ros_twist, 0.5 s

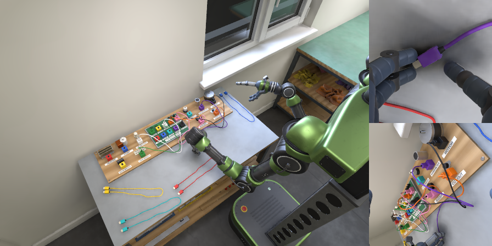R 564 -69 1026, 68 37 -63, -44 -47 -76, 126, tips 0 -75 146, 12 74 146, -12 74 146. L 497 312 818, 0 0 -100, 40 -92 0, 29, tips 0 23 145, 12 -23 147, -12 -23 146. Base. Camera -43 768 1995, 51 -33 -79, -57 -82 -2

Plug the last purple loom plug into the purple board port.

right_twist: {linear: {x: 0.000, y: 0.000, z: 0.000}, angular: {x: 0.00, y: 0.00, z: 0.00}}
right_gripper: {position: 0.126}
right_thumb: {thumb_x: 0.000, thumb_y: 0.000, thumb_z: 0.000}
right_index: {index_x: 0.000, index_y: 0.000, index_z: 0.000}
right_middle: {middle_x: 0.000, middle_y: 0.000, middle_z: 0.000}
left_twist: {linear: {x: 0.000, y: 0.000, z: 0.092}, angular: {x: -0.02, y: -0.10, z: 0.07}}
left_gripper: {position: 0.025}
left_thumb: {thumb_x: 0.000, thumb_y: -0.010, thumb_z: -0.002}
left_index: {index_x: 0.000, index_y: 0.008, index_z: -0.001}
left_middle: {middle_x: 0.000, middle_y: 0.006, middle_z: -0.001}
cmd_vel: {linear: {x: 0.000, y: 0.000}, angular: {z: 0.000}}
